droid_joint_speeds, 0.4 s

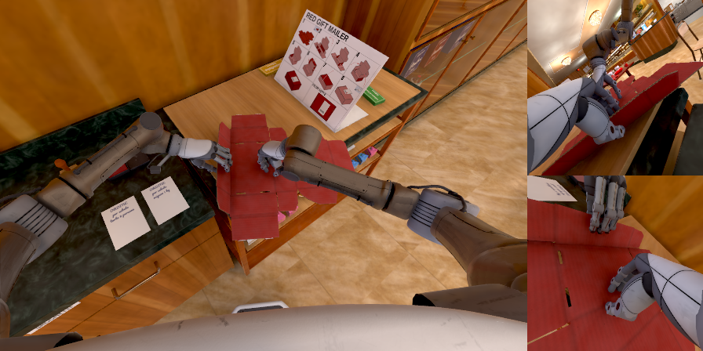R joints 32 32 -55 101 30 -58 23, 599 -76 29, -3 -3 -100, 76 65 -4, 24, tips 15 29 134, 24 62 133, 6 76 134, -11 74 131. L joints 38 37 -43 80 112 -61 -80, 598 90 61, 0 -45 -90, 11 89 -44, 27, tips 15 -31 134, 25 -73 135, 7 -74 135, -11 -74 131. Torso joints 914. Base. Head -6 56. Camera 124 -5 712, 55 -6 -83, -10 -100 0

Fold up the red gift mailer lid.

[0.00, 0.00, 0.00, 0.00, 0.00, 0.00, 0.00, 0.69, 0.000, -0.003, 0.001, 0.002, 0.029, 0.005, 0.002, -0.002, 0.001, 0.000, 0.000, 0.000, 0.00, -0.01, 0.01, -0.02, 0.01, -0.01, -0.03, 0.71, 0.000, 0.002, 0.000, 0.000, 0.000, 0.000, 0.000, 0.000, 0.000, 0.000, 0.000, 0.000, 0.000, 0.000, 0.000, 0.000, 0.00, 0.00]
